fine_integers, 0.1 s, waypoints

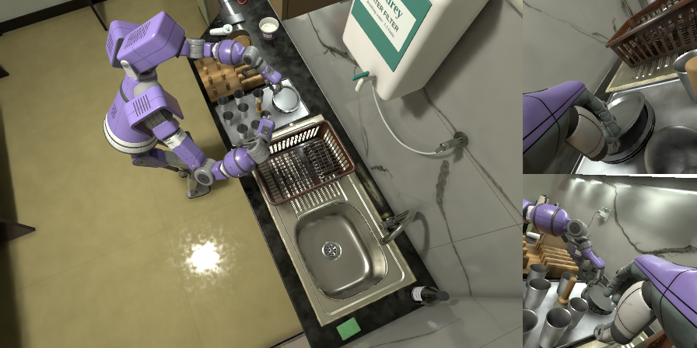R 457 -332 1054, 17 40 -90, 64 65 41, 42, tips 15 18 125, 24 75 125, 7 75 125, -10 40 66. L 627 -85 918, 14 -18 -97, -61 76 -22, 3, tips 15 -37 123, 24 -55 125, 6 -55 124, -10 -42 56. Base. Camera 203 -968 2293, 12 33 -94, 92 -39 -2
45730,-33229,105447,11035,28440,6927,4205,1509,1834,12463,2389,7540,12522,656,7537,12540,-993,4036,6556,62742,-8473,91838,-10165,28753,-3277,272,1520,-3711,12323,2358,-5487,12468,601,-5479,12415,-1038,-4238,5611,0,0,0

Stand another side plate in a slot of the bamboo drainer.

45666,-33327,105503,11118,28418,6771,4232,1524,1841,12465,2391,7535,12524,658,7532,12543,-995,4055,6480,64711,-11493,98838,-10160,28759,-3279,0,1632,-4816,11911,2275,-4946,12274,537,-5034,12253,-1036,-4242,5603,12,-87,-1
